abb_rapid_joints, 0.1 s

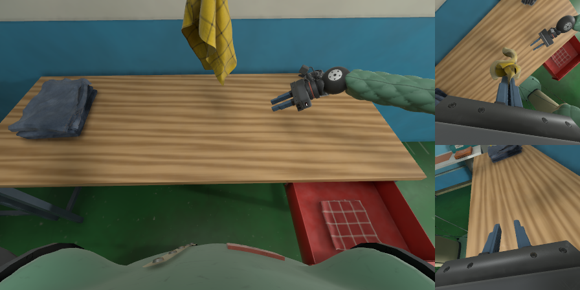R joints 80 68 -98 114 130 -39 -68, 679 -227 996, 7 82 -57, 100 -8 0, 28. L joints 122 37 -93 104 115 -84 14, 710 45 1422, 15 -21 -97, -82 -58 0, 2. Torso joints 747. Base. Head 0 54. Camera 136 -3 1495, 58 0 -82, 0 -100 0
T_ROB_R: MoveAbsJ [80.0,67.7,-97.9,114.1,130.4,-39.3,-67.7], vmax, fine, tool0;
T_ROB_R: g_MoveTo 28.3;
T_ROB_L: MoveAbsJ [121.7,36.9,-93.2,104.3,114.6,-84.1,14.0], vmax, fine, tool0;
T_ROB_L: g_MoveTo 2.3;
Set_torso [746.9];
Set_base [0.0,0.0,0.0];
Set_head [0.0,54.4];

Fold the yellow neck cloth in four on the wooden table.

T_ROB_L: g_MoveTo 0.0;
Set_base [0.0,0.1,0.0];
Set_head [0.0,54.2];
